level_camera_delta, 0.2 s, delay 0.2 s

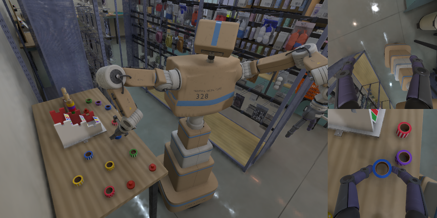R -242 734 698, -41 82 40, 69 0 73, 38, tips 0 -29 146, 0 26 146. L 684 538 574, 0 100 0, -94 0 -34, 126, tips 0 75 146, 0 -74 147. Base. Camera 772, 3 60 80, 100 -5 0

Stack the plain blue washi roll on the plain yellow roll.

R423433498500495500485t500511497i500484496 L500500500500500500500 B500500500
